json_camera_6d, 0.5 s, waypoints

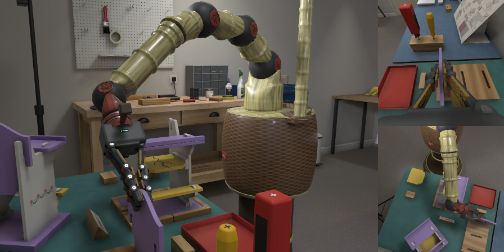R -94 141 653, 36 75 -55, -88 9 -46, 8. Camera 419, 0 -98 -19
{"arm": {"position": [-0.094, 0.141, 0.653], "rotation": [0.293, -0.651, -0.701, -0.885, 0.094, -0.456], "gripper": 0.008}}

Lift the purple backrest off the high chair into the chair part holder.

{"arm": {"position": [-0.094, 0.140, 0.653], "rotation": [0.286, -0.648, -0.706, -0.892, 0.090, -0.443], "gripper": 0.029}}
